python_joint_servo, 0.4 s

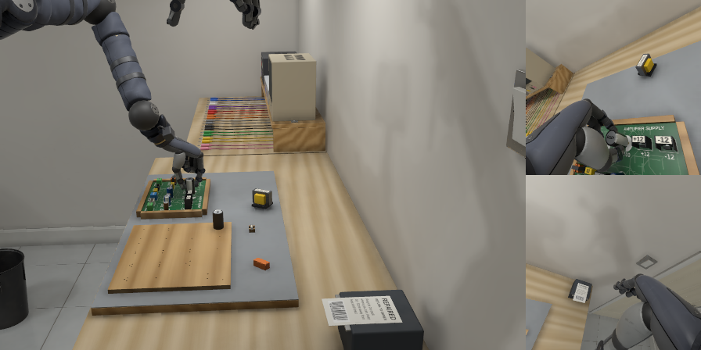R joints 104 12 -74 82 -114 96 -115, 591 12 528, 0 0 -100, 100 0 0, 96, tips 15 -12 123, 21 106 124, 4 106 125, -13 107 122, -28 104 102. L joints 21 90 -80 112 6 -48 126, 315 527 69, 0 0 -100, -67 -74 0, 11, tips 14 -28 124, 15 -63 125, 7 -45 64, -10 -42 57, -22 -41 52. Torso joints 832. Camera 878 -752 585, -26 91 -34, 96 27 -2
right.servo_j([1.808, 0.213, -1.298, 1.432, -1.993, 1.682, -2.002])
right.gripper.move(0.096)
right.move_thumb(0.015, -0.012, 0.123)
right.move_index(0.021, 0.106, 0.124)
right.move_middle(0.004, 0.106, 0.125)
right.move_ring(-0.013, 0.107, 0.122)
right.move_little(-0.028, 0.104, 0.102)
left.servo_j([0.374, 1.575, -1.396, 1.950, 0.100, -0.841, 2.192])
left.gripper.move(0.011)
left.move_thumb(0.014, -0.028, 0.124)
left.move_index(0.015, -0.063, 0.125)
left.move_middle(0.007, -0.045, 0.064)
left.move_ring(-0.010, -0.042, 0.057)
left.move_little(-0.022, -0.041, 0.052)
torso.move(0.832)

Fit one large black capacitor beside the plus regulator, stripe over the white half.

left.servo_j([0.376, 1.560, -1.391, 1.945, 0.132, -0.865, 2.194])
left.gripper.move(0.000)
left.move_thumb(0.015, -0.035, 0.123)
left.move_index(0.016, -0.057, 0.123)
left.move_ring(-0.011, -0.042, 0.057)
left.move_little(-0.021, -0.040, 0.052)
